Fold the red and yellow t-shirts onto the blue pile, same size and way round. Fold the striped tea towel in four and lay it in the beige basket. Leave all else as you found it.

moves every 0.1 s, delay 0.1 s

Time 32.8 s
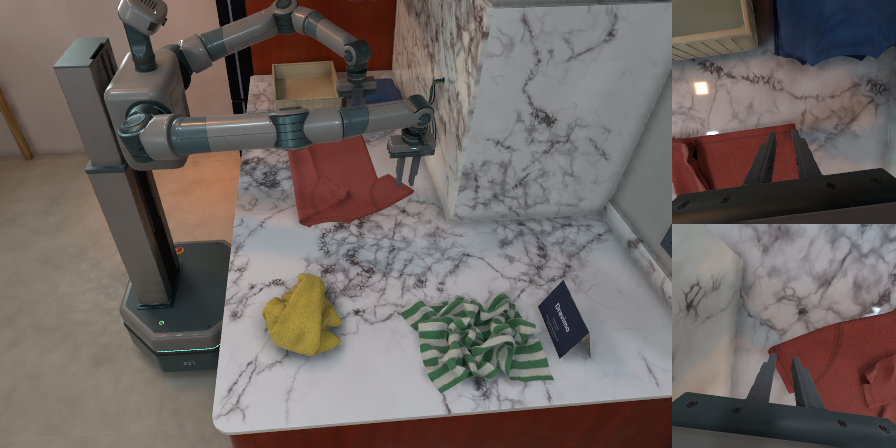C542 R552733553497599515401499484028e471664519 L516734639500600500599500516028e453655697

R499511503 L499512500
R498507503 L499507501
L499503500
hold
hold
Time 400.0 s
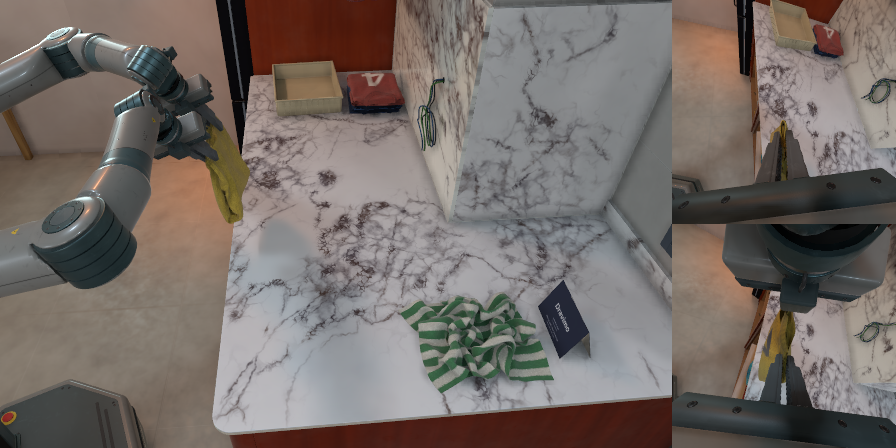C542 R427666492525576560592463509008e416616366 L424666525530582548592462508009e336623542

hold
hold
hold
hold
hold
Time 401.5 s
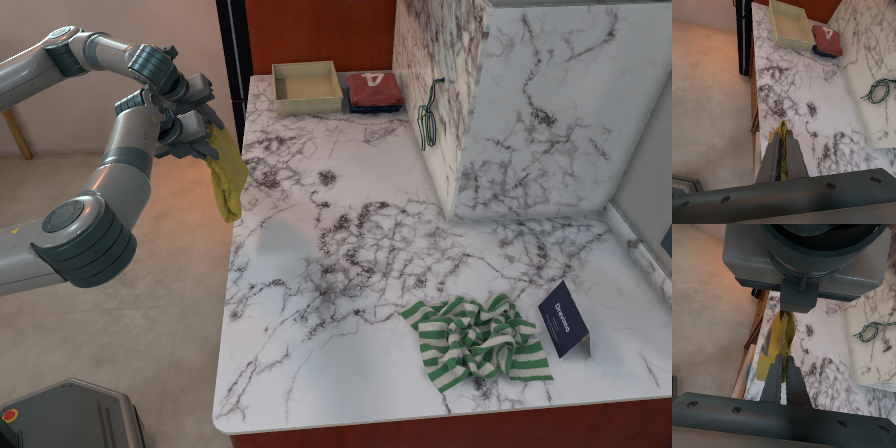C542 R428666493526576560592463508008e416616370 L425666527530582548592462508009e337623546

B515522494
B518526492
L498499500500500501500 B520530491
B523533490
L498499501 B526536489
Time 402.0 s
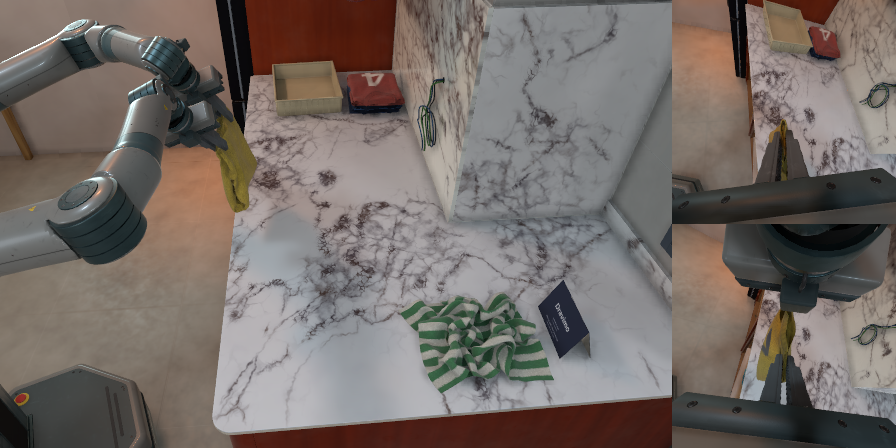C542 R432666506527576559593463505008e416616383 L430666539531582547593462505009e343623561

B528540488
B530543487
R498499501 B532546486
B533549485
B535551484
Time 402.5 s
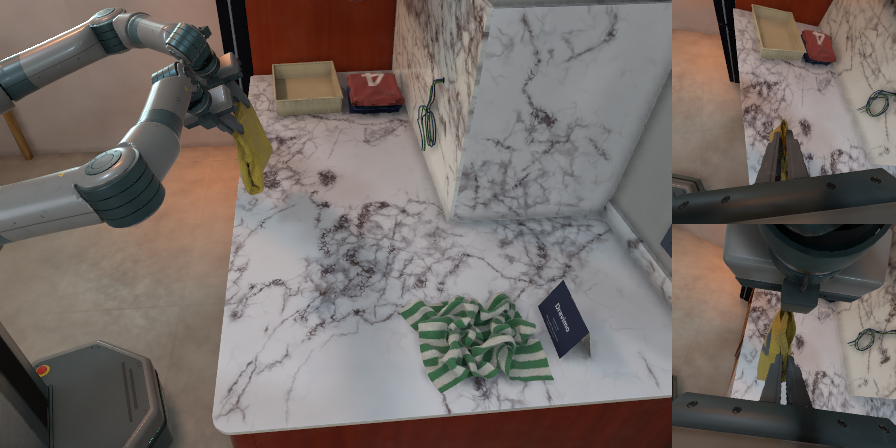C542 R440666526530576558593463501008e418616404 L439666559533583546593463501009e354623586

B537553484
B539555484
B540557483
B541558482
B541559482
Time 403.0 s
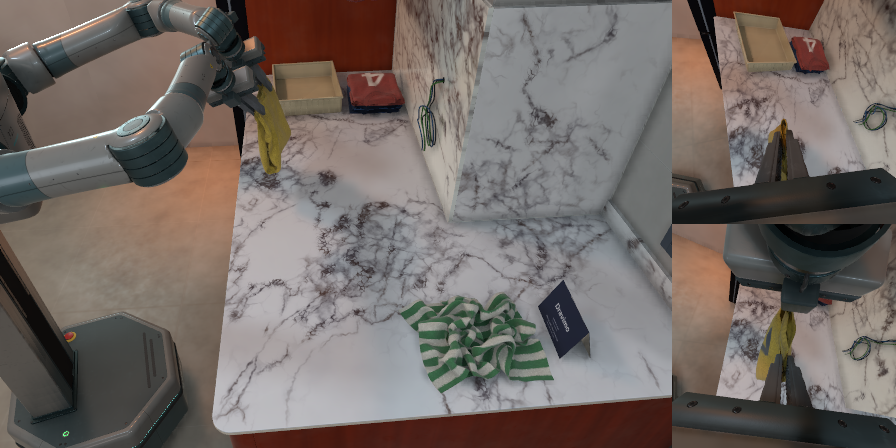C542 R451666551534576556593463495008e422616431 L453666584536583544593463495009e370623617

B542560482
B543561481
B543561481
B543561481
B543561482
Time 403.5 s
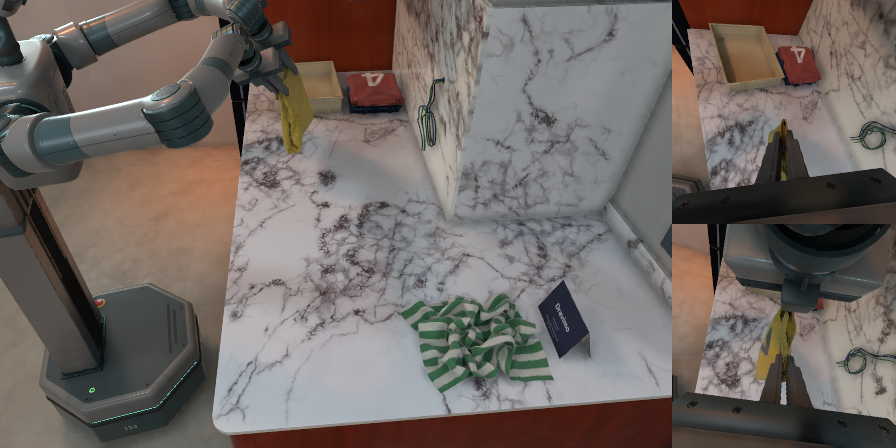C542 R466666578537576553592463488008e428616460 L470666611539583541592463488009e390623649

B542561482
B541560482
B541558482
B540557483
B539555483
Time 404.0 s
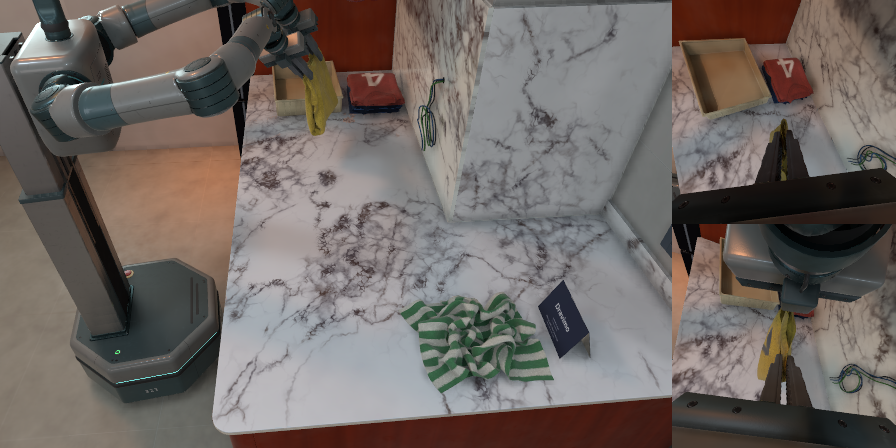C542 R482666603541576550591463482008e437616489 L488666636541583538591463482009e411623680

B537554483
B536552484
B534549485
B532546486
B530543487
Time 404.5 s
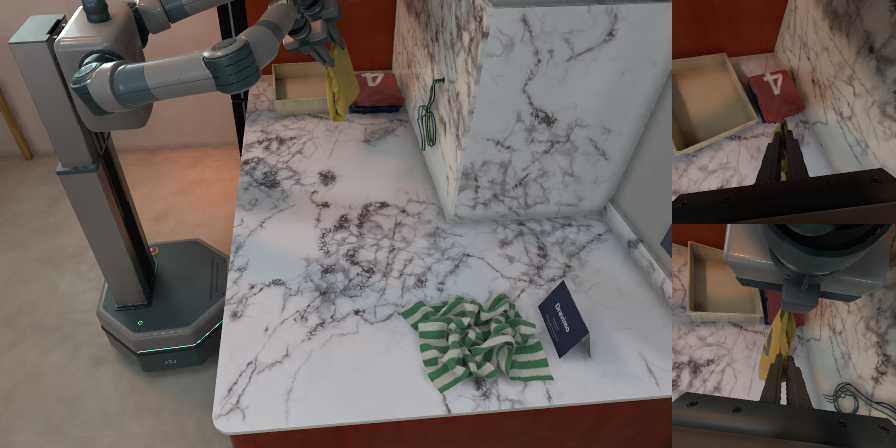C542 R497666624544576548590463477008e445616512 L506666657544583535590463477009e430623704

B528541488
B526537489
B524534490
B521530491
B518527492
